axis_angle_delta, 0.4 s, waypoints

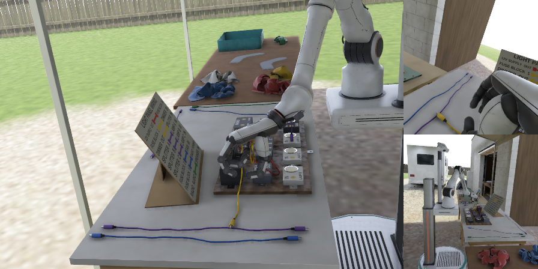R 476 559 104, 19 37 -91, 96 14 25, 10, tips 24 44 154, 25 89 157, 9 62 105, -14 57 94, -30 55 84. Base. Camera 318 1668 687, 21 -91 -36, -98 -18 -11

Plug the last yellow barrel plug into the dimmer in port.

position: -0.8 3.7 -2.1; rotation: 0.46 0.69 -0.57 16.8; gripper: 1.0; thumb: 0.0 0.0 0.0; index: 0.0 0.0 0.0; middle: 0.0 0.0 0.0; ring: 0.0 0.0 0.0; little: 0.1 0.0 0.0
